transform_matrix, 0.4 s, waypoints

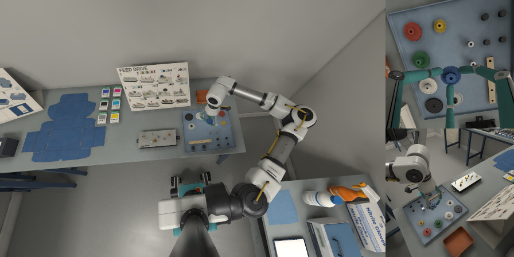R 493 -168 887, 1 0 -100, -75 66 0, 35, tips 0 -22 199, 23 13 199, -20 12 200. Base. Camera 108 -16 1788, 36 -4 -93, -12 -99 0
matrix: -0.664 -0.747 0.007 0.493 -0.747 0.664 0.003 -0.168 -0.007 -0.004 -1.000 0.887; gripper: 0.035; thumb: 0.000 -0.022 0.199; index: 0.023 0.013 0.199; middle: -0.020 0.012 0.200
base: 0.000 0.000 0.000

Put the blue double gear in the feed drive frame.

matrix: -0.664 -0.748 0.004 0.470 -0.748 0.664 0.001 -0.007 -0.004 -0.002 -1.000 0.906; gripper: 0.020; thumb: 0.000 -0.015 0.198; index: 0.014 0.008 0.197; middle: -0.012 0.008 0.197
